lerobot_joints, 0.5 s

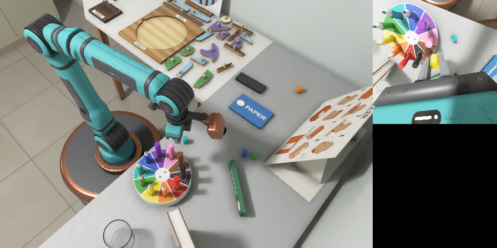R joints 11 -16 107 0 89 -20, 482 -80 194, 0 1 -100, -16 99 1, 20. Base. Camera 704 -513 1027, -22 50 -84, 92 39 -1
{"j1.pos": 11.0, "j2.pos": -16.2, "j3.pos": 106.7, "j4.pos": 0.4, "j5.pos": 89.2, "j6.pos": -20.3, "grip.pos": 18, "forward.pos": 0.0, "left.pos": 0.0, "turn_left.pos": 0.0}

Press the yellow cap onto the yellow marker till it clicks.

{"j1.pos": 28.4, "j2.pos": -13.9, "j3.pos": 106.5, "j4.pos": 0.0, "j5.pos": 87.6, "j6.pos": -30.7, "grip.pos": 0, "forward.pos": 0.0, "left.pos": -0.1, "turn_left.pos": 0.0}
